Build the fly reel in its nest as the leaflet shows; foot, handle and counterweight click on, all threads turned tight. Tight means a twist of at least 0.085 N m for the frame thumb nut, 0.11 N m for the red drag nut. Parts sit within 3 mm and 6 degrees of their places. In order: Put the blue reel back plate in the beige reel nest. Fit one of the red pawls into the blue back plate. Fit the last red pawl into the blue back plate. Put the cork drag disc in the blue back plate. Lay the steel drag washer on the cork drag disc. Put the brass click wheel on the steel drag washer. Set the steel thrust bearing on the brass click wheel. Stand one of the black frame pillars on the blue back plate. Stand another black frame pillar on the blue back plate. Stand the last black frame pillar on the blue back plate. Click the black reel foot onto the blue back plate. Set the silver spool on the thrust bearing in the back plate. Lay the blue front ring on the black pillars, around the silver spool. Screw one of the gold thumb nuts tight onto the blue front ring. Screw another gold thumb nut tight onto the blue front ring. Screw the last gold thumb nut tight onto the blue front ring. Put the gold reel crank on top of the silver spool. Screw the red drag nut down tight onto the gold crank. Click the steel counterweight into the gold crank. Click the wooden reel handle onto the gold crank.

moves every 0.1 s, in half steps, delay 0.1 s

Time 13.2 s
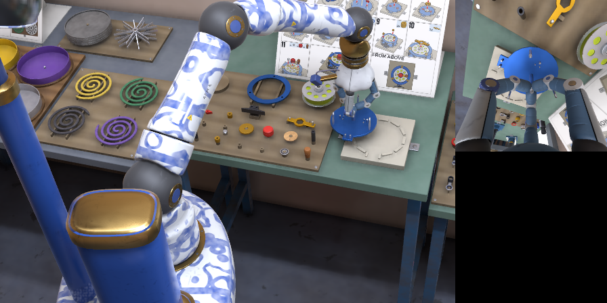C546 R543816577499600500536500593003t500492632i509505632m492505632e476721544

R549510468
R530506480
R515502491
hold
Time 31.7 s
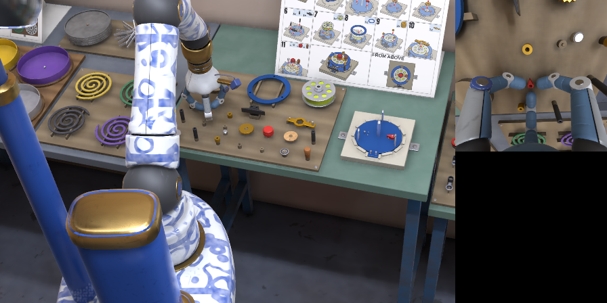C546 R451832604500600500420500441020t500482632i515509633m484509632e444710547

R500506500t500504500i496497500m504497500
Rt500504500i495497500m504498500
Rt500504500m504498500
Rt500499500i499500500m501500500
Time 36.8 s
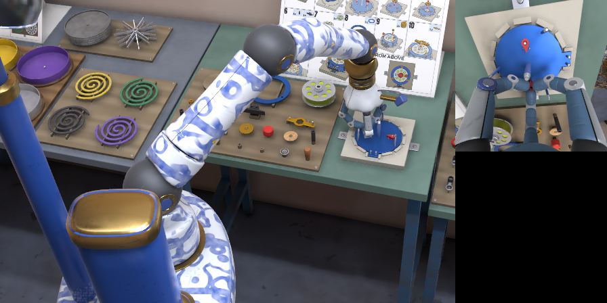C546 R547827573506600498417504444006t500489632i510505632m490505632e495721524

R500508500
R500508502
R500506500
hold
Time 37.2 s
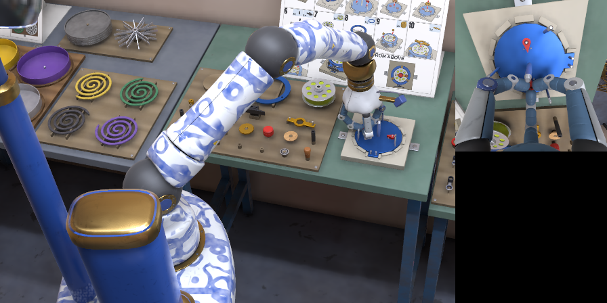C546 R546829573507600498419504442006t500489632i510505632m490505632e496722523

R500504500
hold
hold
hold
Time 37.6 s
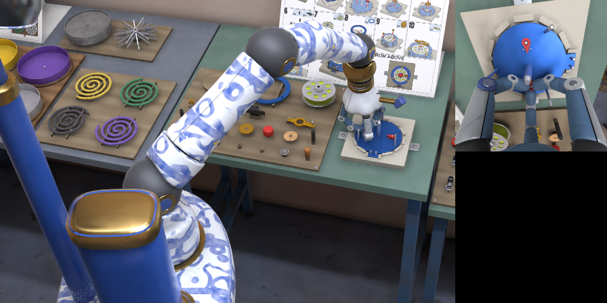C546 R546830573507600498418504442006t500489632i510505632m490505632e496722523

Rt500502499i498498499m501499500
Rt500501500i499500500m501500500
Rt500499500i501501500m499500500
Rt500498500i502501500m499501500
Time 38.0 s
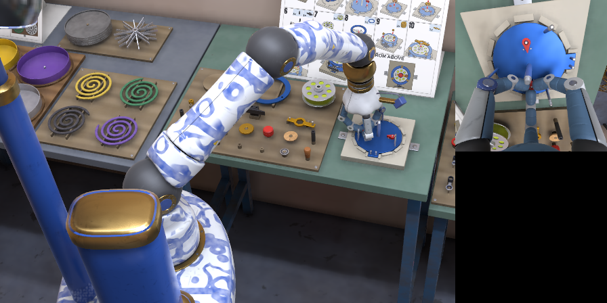C546 R546830573507600498419504442007t500488633i510506633m490505633e496722523

Rt500497499i502501499m498501499
hold
Rt500499500i501501500
Rm499501500
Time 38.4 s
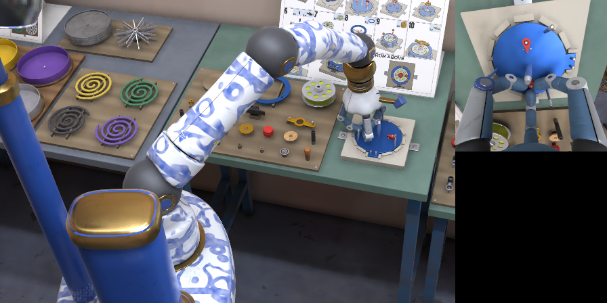C546 R546830573507600498419504442012t500486632i512507632m488506632e496722523

R500498500
R500490500
R500480500
R500466498t500499500
R498454500500502500500t500496500i503502500m497502500
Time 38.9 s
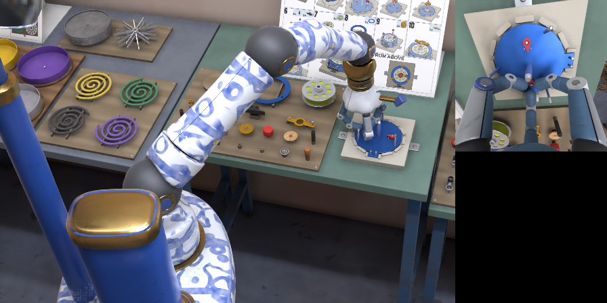C546 R547828573507600498419504442013t500486632i512507632m487507632e496721523

R492450499502504502500t500491500i508505500m492505500
R482454500502508502500t500486500i513507500m488507500
R466470501502514502500i511506500
R448484504502520502500t500493501m493504501
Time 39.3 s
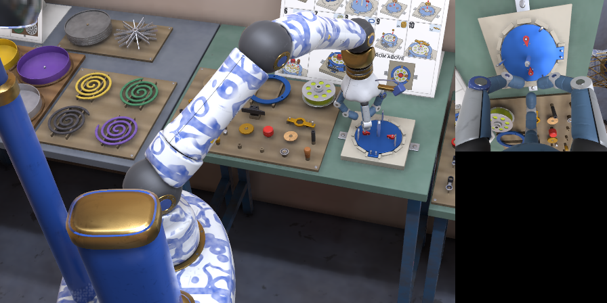C546 R545818573506600499417504445028t500477632i519511632m481511632e493716521

R429496504502526502500t500498500
R417506505502532504500
R411516505502536504500
R409522504503536506500
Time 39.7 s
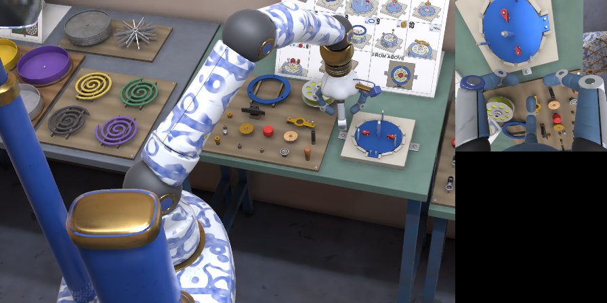C546 R531817574505600499408504461042t500471633i526514632m475515633e486709521

R409528504503534506500
R413530505501534506500
R425526506502530504500
R440522503502524504500
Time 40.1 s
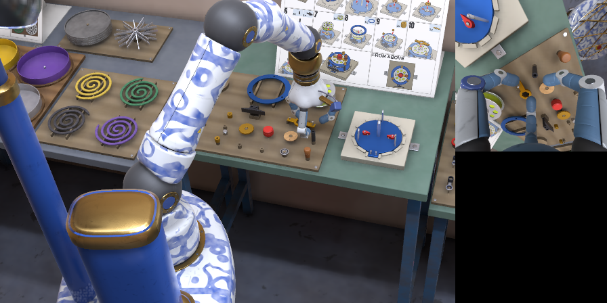C546 R512822575502600500401502486043t500471632i526515632m475515633e478704523

R458516502502516502500
R478508502500508502500
R490504501
hold
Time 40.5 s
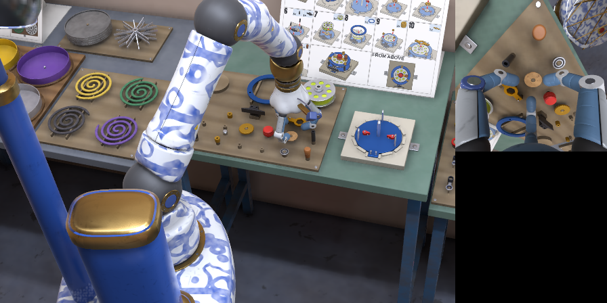C546 R503826575500600500400500499043t500471632i526515632m475515633e475703526

hold
hold
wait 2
R500500500500502500500
hold
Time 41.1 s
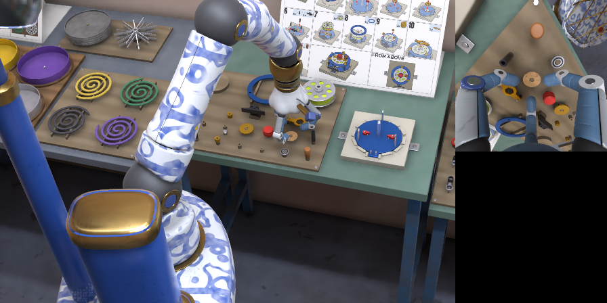C546 R502826575500600500400500499043t500471632i526515632m475515633e475704526

hold
R500502498
R500508498
R498518500
R498522500t500504500i498499500m503498500
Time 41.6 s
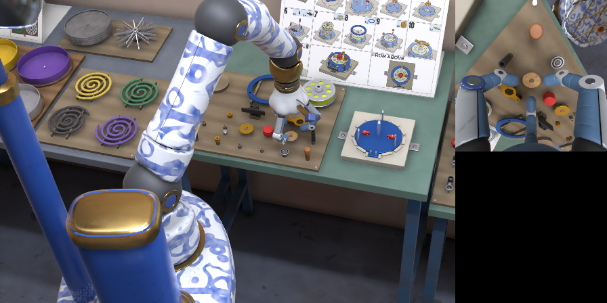C546 R502827575500600500400500500043t500471632i526515632m475515633e475704526

R500520500t500507500i496498500m505497500
R500512500i496498500
R500506500i496498500m505497500
Rt500502500i496498500m505497499
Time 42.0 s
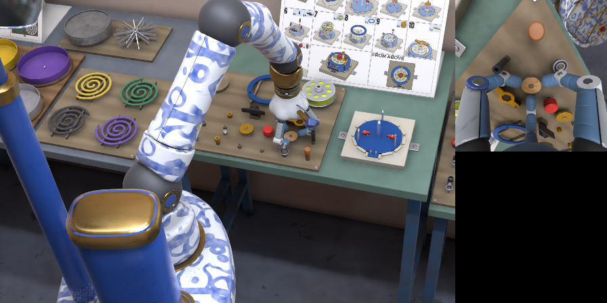C546 R502830575500600500400500500034t500476632i523513632m478512633e476706528

Rt500502500i496498500m505497499
Rt500502500i496498500m501500500
Rt500498500i496498500
Rt500500499i499499499m502499499
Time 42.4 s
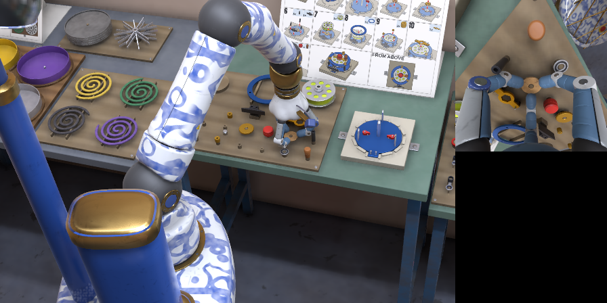C546 R502831575500600500400500500027t500478633i519511633m482511633e476706528

Rt500502498i497498497m505497497
Ri496498497m506497497
Ri497499498m505497497
Rt500502499i497499499m504497498
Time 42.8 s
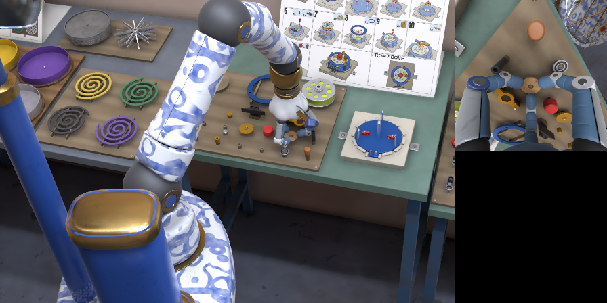C546 R502831575500600500400500500027t500478632i518510632m482511633e476706528

hold
hold
R500494500
R502486500
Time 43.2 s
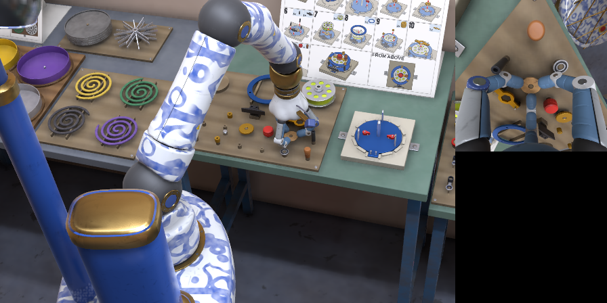C546 R502831575500600500400500500027t500478632i518510632m482511633e476706528

R508470499500498500500
R518456498
R539446495500496500500
R559446493500494500500
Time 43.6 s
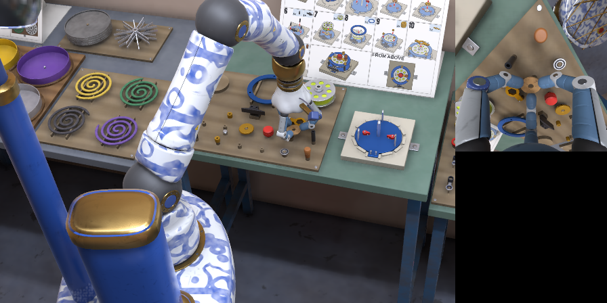C546 R505824575500600500400500499027t500478632i518510632m482511633e475704525

R581458493500492500500
R597472490500490500500
R603486489498490500500
R605492489498488500500
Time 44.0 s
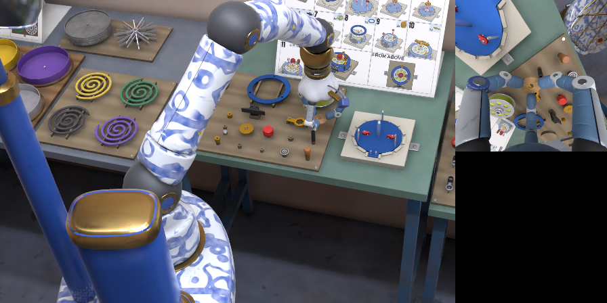C546 R522816573500600500400500492027t500478632i518510632m482511633e480704521

R605498491500488498500
R601500490500490498500
R591500490500492498500
R577500492500492498500i496498498
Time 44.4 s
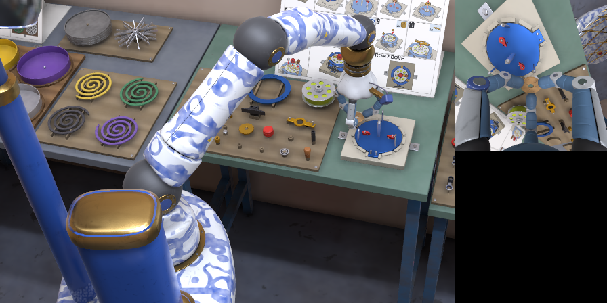C546 R544815572499600500401499484027t500478632i518510632m482511633e491714520

R555500495500494498500t500503499m504497497
R534500497
Rt500502499m504497498
R506500501i497499499m503498498
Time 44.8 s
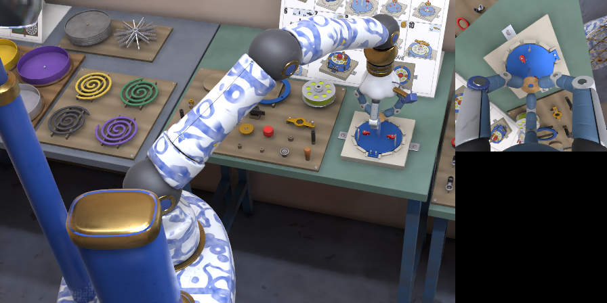C546 R554816571500600500402500481027t500478632i518510632m482511632e497721520

hold
hold
hold
hold
hold
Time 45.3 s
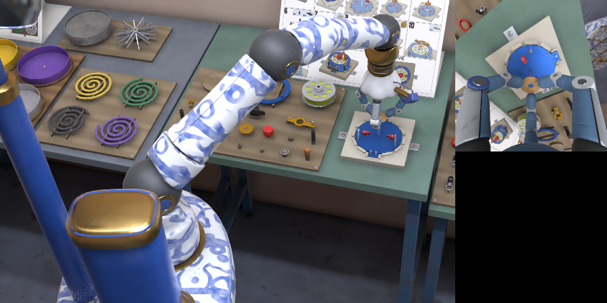C546 R554816571500600500402500481027t500478632i518510632m482511633e498722520

R498502500502498500500
R498504498
R498506498
R500508500
R500508500
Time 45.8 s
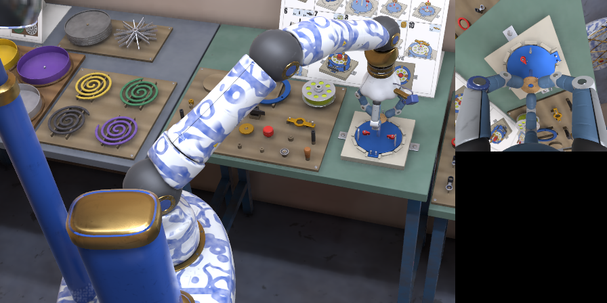C546 R554816570500600501402500480027t500478632i518510632m482511633e498721520

R500508500
R500508500
R500512500
R500518500
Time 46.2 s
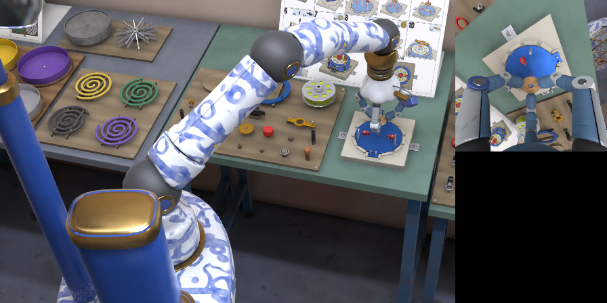C546 R554818570500600501402500480027t500478632i518510632m482511633e498722520

R500524500
R500534500
R500538500
R500536500
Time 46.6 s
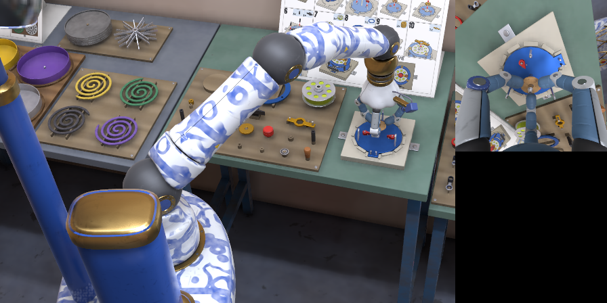C546 R554823571500600500402500480027t500478632i518510632m482511633e499724521

R500530500
R500520500
R500512500
hold
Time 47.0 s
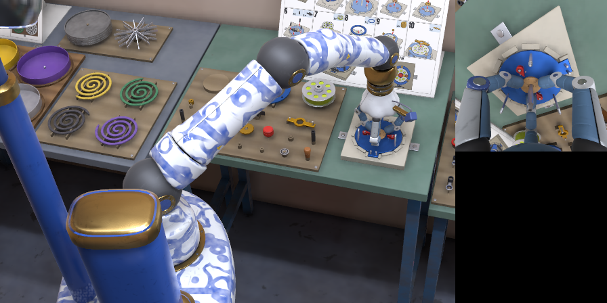C546 R554830571500600501402500480027t500478632i518510632m482511633e501728522

hold
R500500500
hold
Ri498499499m502498499
Rt500501500i499500500m501499500
R500500500500502500500t500499500i501500500m499500500
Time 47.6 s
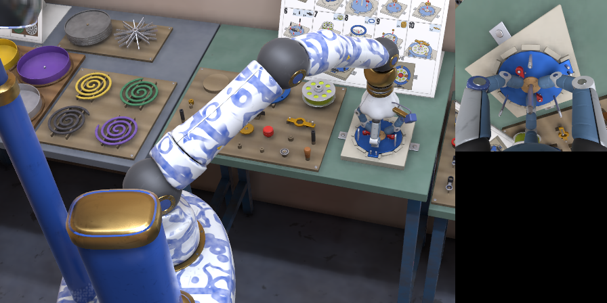C546 R554830571500600501402500480027t500478632i518510632m482511632e501728522

Rt500498500i501501500m499501500
Rt500497500i502501500m498501500
Rt500495500i505503500m495503500
hold
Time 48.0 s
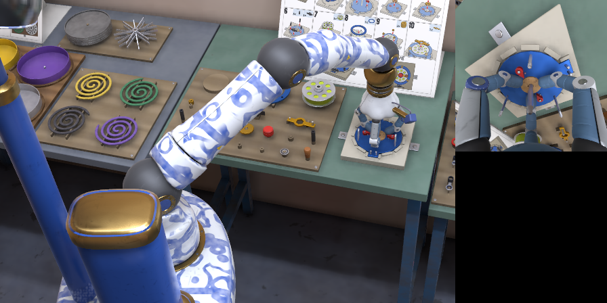C546 R554830571500600501402500481029t500476632i519511632m481511633e501728522

Rt500498500m496502500
hold
R500494500
R500484500
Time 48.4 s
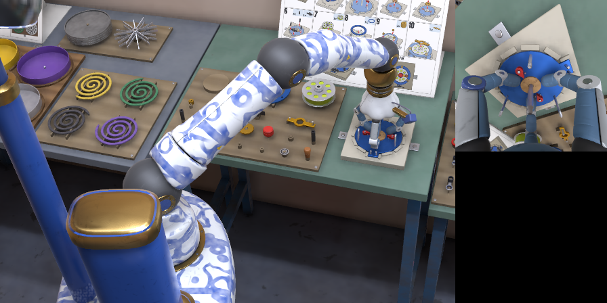C546 R554830571500600501402500481038t500472632i523513632m477513633e501728522

R498466500e488482503
R496446500
R488434501
R474430502
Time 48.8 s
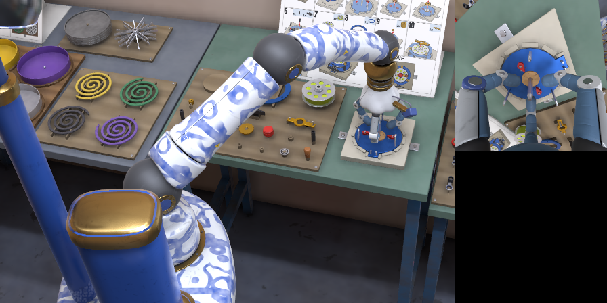C546 R554824571500600501402500481039t500473632i524513632m476514633e499724522

R451442506
R429462510
R411482511
R401494512
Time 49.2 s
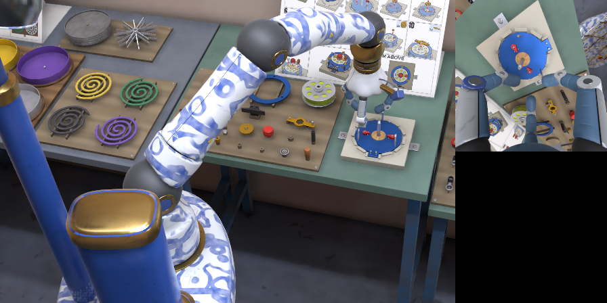C546 R545812572501600501402501481039t500473632i524513632m476514633e491713520

R397498513
R395500513500498502500
R395500513
R395500513
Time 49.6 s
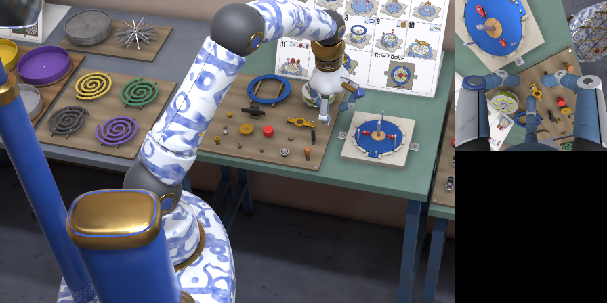C546 R526811574501600501402501481039t500473632i524513632m476514633e480704519

R395500513
R395500513
R395500513
R395500513
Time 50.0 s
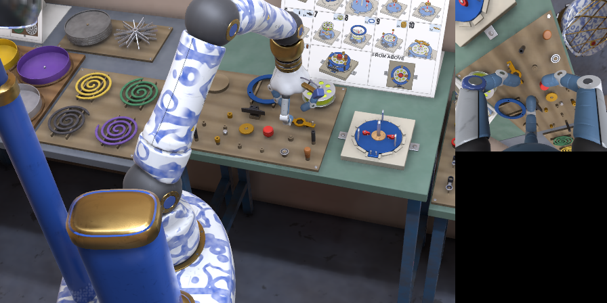C546 R502811576501600501402501480039t500473632i524513632m476514633e470698519

R397500513500498502500
R397500511
R395500513
R395498513
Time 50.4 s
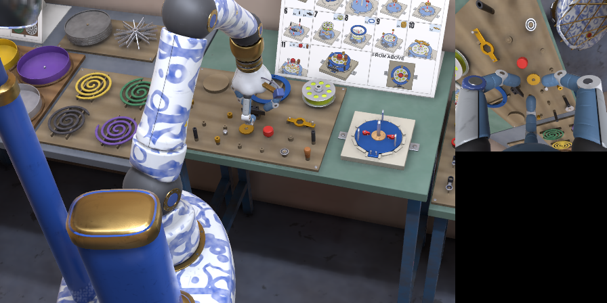C546 R480811579501600501402501480039t500473632i524513632m476514633e461694520

R395502513
R395506513500498502500
R395518513
R395536513
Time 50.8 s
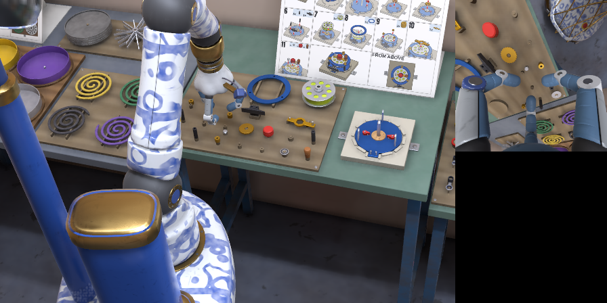C546 R460812581501600500402501479039t500473632i524513632m476514633e453692522

R400550514
R413556511
R433550508
R453536506
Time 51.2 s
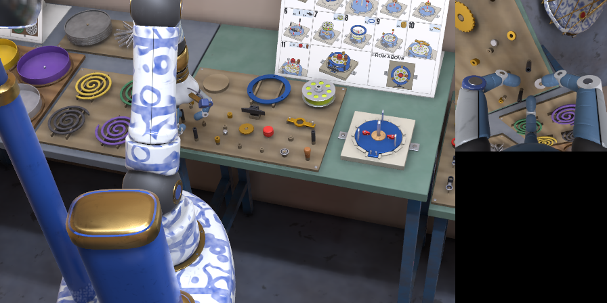C546 R439820584501600500402501479039t500473632i524513632m476514633e446696531

R476518504
R490506501
hold
hold
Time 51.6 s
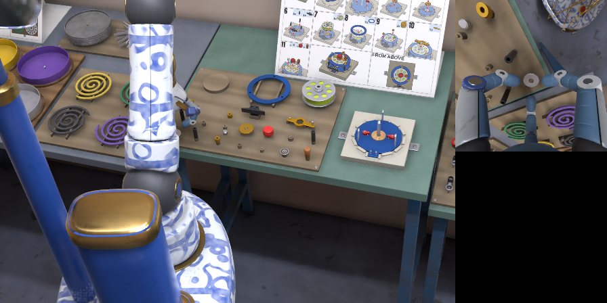C546 R431826584500600500402500479039t500473632i524513632m476514633e443699535

hold
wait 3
R500504500
R500508500
R500514500
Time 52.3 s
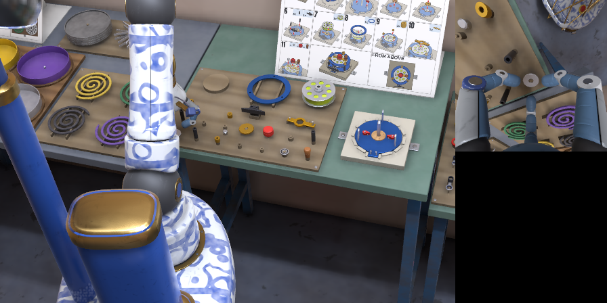C546 R431827584500600500402500479039t500473632i524513632m476514633e443699535

R500520500t500505500i498499500m503499500
R502518500t500507500i496498500m504498500
R500512500i496498500m504498500
R500506500i496498500m504497500
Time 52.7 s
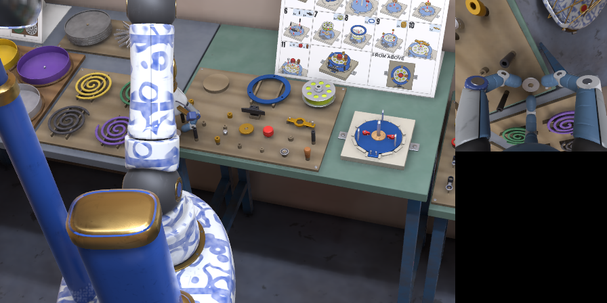C546 R431830584500600500402500479034t500476633i522513632m478513633e443701538

Rt500502500i496498500m504497500
Rt500502500i496498500m504497500
Rt500498500i496498500m501500500
Rt500499500i499500500m501499499
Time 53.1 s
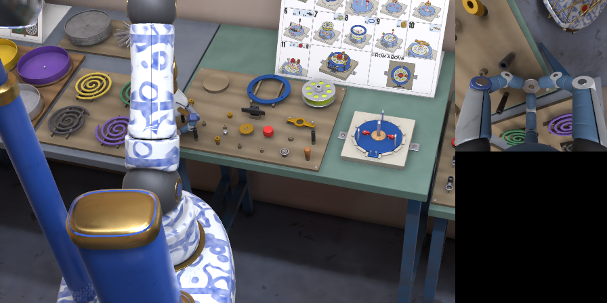C546 R431831584500600500402500479026t500480633i518511633m481511633e443701538

R500500500t500501499i497498498m504498498
Rt500503498i496498497m505497497
Rt500504498m506497497
Rt500502499i497499498m504498498
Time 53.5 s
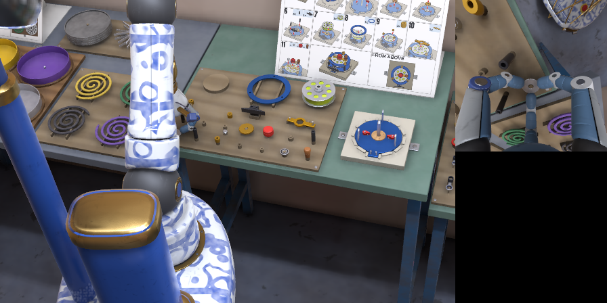C546 R431831584500600500402500479024t500479632i517510632m482510632e443701538

hold
hold
R502492500i497498499
R506482499
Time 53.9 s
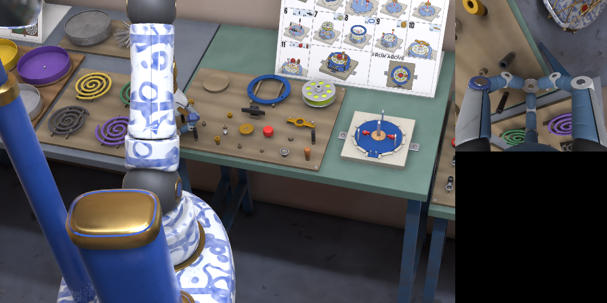C546 R431831584500600500402500479024t500480632i517510632m482510632e443701538

R520464496
R543448494
R571444492
R593448488i497498498
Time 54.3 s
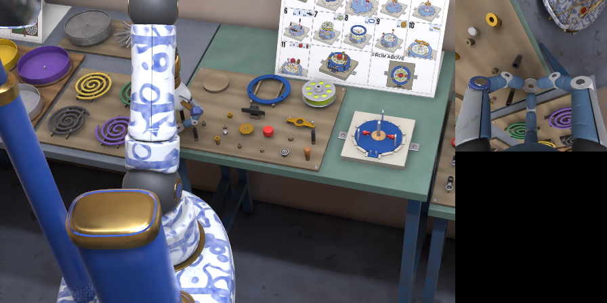C546 R435824584500600500402500479024t500480632i517510633m483510633e445698533

R605464487t500503499i496498498m505497498
R611478487i496498497m505497497
R615492488
R616498486t500503498
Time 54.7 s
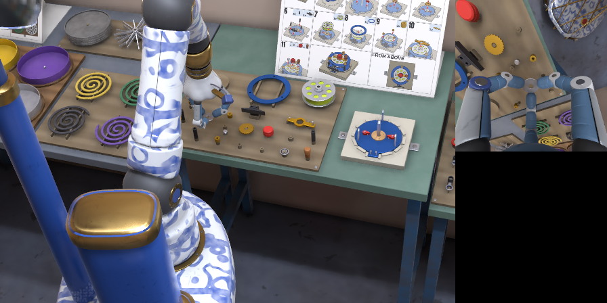C546 R456816582499600501402500479024t500480633i517510633m483510633e454694524

R616500486
R614500486i497498498m504498497
R614500486t500502499m504498498
R614500486500502498500i497499499
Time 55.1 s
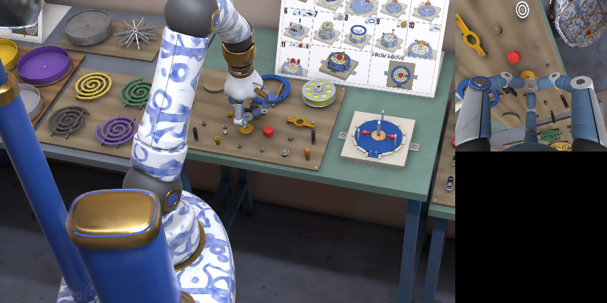C546 R480816579499600500402499478024t500480633i517509632m483510633e464696522

R613498488
R612498485t500503498i497498498m505498497
R614500486m504498498e544526500
R614500486t500502499
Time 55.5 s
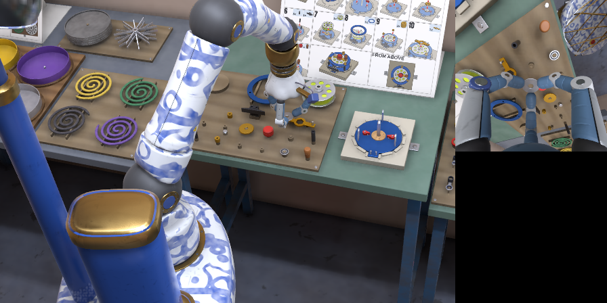C546 R504816576499600500402499479024t500480633i517510632m483510633e475700520

R611500487
R614498486498502498500t500503498i496498498
R614500486i497498498
R612500485t500502499
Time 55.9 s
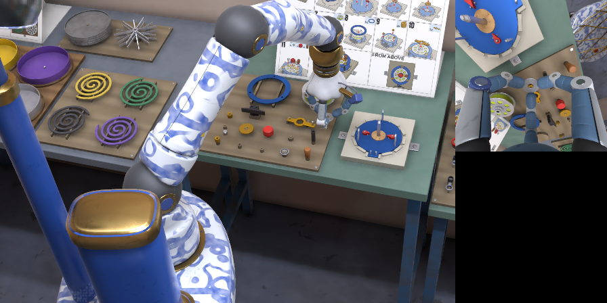C546 R527816574499600500402499480024t500480633i517510632m483510633e485708520

R605500487
R591498490t500503498i496497498m505497497
R565500491
R539500495
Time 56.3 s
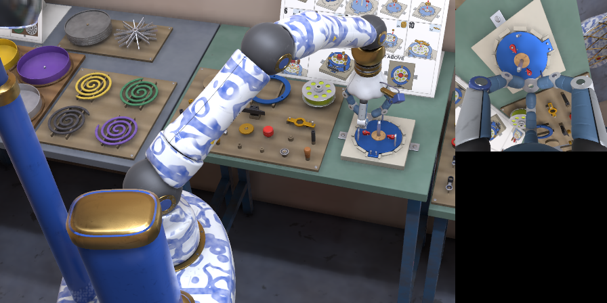C546 R549816571499600500402499480024t500479633i517510632m483510633e495719520

R518498498i497498498m504498497
Rt500502499m503498498
hold
R500500502
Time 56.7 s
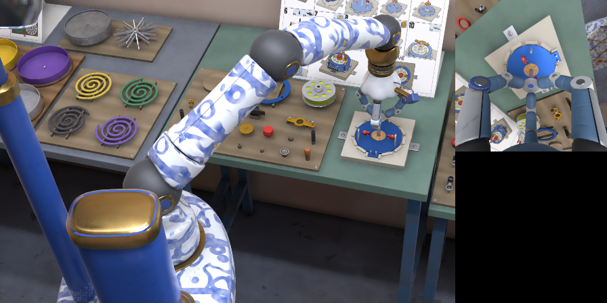C546 R554816571500600500402500480024t500480632i517510632m483510633e498722520

hold
hold
hold
R498502500
R498506500
